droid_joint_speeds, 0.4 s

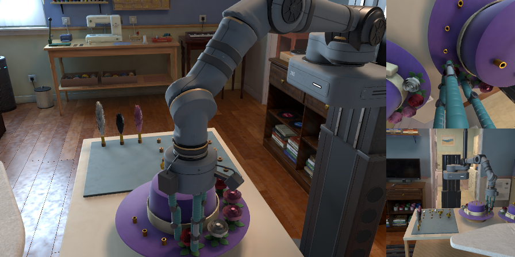R joints -70 49 71 67 -13 48 3, 543 317 855, 0 0 -100, 10 -99 0, 37. Torso joints 864. Camera 652 831 1336, -20 -89 -41, -98 22 0

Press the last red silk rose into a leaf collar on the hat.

[-0.05, 0.06, -0.12, 0.11, 0.00, 0.01, -0.02, 0.61, -0.001]
